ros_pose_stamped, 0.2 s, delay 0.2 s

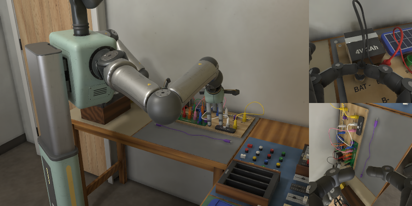R 477 -349 283, 55 44 -71, -48 -52 -70, 16, tips 0 -18 129, 23 102 130, 0 16 131, -23 102 129. L 675 182 65, 84 6 -54, 6 -100 -1, 6, tips 0 13 128, 23 -78 145, 0 -10 131, -23 -78 145. Base. Camera -449 -1267 849, 51 76 -40, 82 -56 -3
right_pose: {position: {x: 0.4773, y: -0.3487, z: 0.2831}, orientation: {x: -0.853, y: 0.354, z: -0.184, w: 0.336}}
right_gripper: {position: 0.0161}
right_thumb: {thumb_x: 0.0000, thumb_y: -0.0176, thumb_z: 0.1290}
right_index: {index_x: 0.0230, index_y: 0.1017, index_z: 0.1300}
right_middle: {middle_x: 0.0000, middle_y: 0.0162, middle_z: 0.1308}
right_ring: {ring_x: -0.0230, ring_y: 0.1024, ring_z: 0.1290}
left_pose: {position: {x: 0.6751, y: 0.1816, z: 0.0655}, orientation: {x: -0.877, y: -0.025, z: -0.480, w: 0.019}}
left_gripper: {position: 0.0062}
left_thumb: {thumb_x: 0.0000, thumb_y: 0.0135, thumb_z: 0.1284}
left_index: {index_x: 0.0230, index_y: -0.0775, index_z: 0.1449}
left_middle: {middle_x: 0.0000, middle_y: -0.0104, middle_z: 0.1306}
left_ring: {ring_x: -0.0230, ring_y: -0.0776, ring_z: 0.1455}
base: {forward: 0.0000, left: 0.0000, turn_left: 0.000}

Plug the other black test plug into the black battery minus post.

right_pose: {position: {x: 0.4775, y: -0.3491, z: 0.2831}, orientation: {x: -0.853, y: 0.354, z: -0.184, w: 0.337}}
right_gripper: {position: 0.0155}
right_thumb: {thumb_x: 0.0000, thumb_y: -0.0177, thumb_z: 0.1288}
right_index: {index_x: 0.0230, index_y: 0.1027, index_z: 0.1294}
right_middle: {middle_x: 0.0000, middle_y: 0.0166, middle_z: 0.1312}
right_ring: {ring_x: -0.0230, ring_y: 0.1024, ring_z: 0.1289}
left_pose: {position: {x: 0.6754, y: 0.1813, z: 0.0535}, orientation: {x: -0.875, y: -0.023, z: -0.483, w: 0.021}}
left_gripper: {position: 0.0000}
left_thumb: {thumb_x: 0.0000, thumb_y: 0.0045, thumb_z: 0.1234}
left_index: {index_x: 0.0230, index_y: -0.0767, index_z: 0.1448}
left_middle: {middle_x: 0.0000, middle_y: 0.0055, middle_z: 0.1206}
left_ring: {ring_x: -0.0230, ring_y: -0.0775, ring_z: 0.1455}
